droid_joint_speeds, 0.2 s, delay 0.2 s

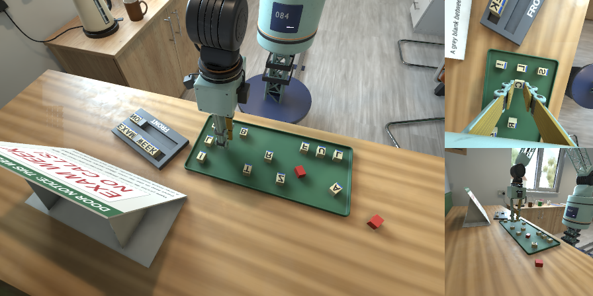R joints 3 51 103 0 26 85, 811 -43 53, 0 0 -100, -100 -3 0, 27. Torso joints 155. Camera 1179 107 592, -51 -23 -83, -33 94 -5

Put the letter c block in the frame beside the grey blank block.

[0.20, -0.07, -0.06, 0.02, 0.14, 0.02, 0.90, 0.000]
